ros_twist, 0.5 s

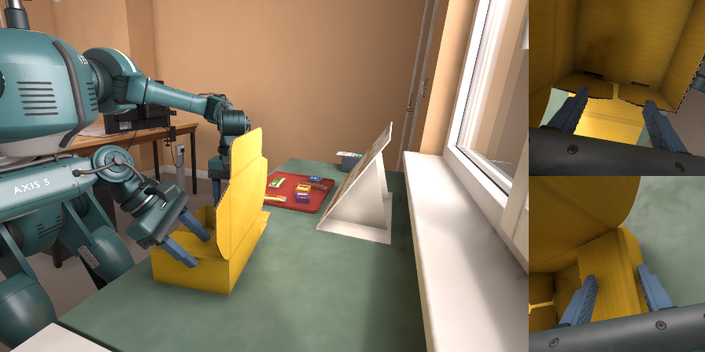R 474 -82 82, 56 31 -77, 4 -94 -35, 51. L 455 138 79, 1 -1 -100, -100 -5 0, 69. Base. Camera 722 -514 380, -26 92 -30, 96 28 3

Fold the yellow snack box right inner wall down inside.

right_twist: {linear: {x: -0.001, y: -0.010, z: -0.038}, angular: {x: -0.52, y: -0.03, z: 0.00}}
right_gripper: {position: 0.044}
left_twist: {linear: {x: 0.000, y: 0.000, z: 0.000}, angular: {x: 0.00, y: 0.00, z: 0.00}}
left_gripper: {position: 0.069}
cmd_vel: {linear: {x: 0.000, y: 0.000}, angular: {z: 0.000}}
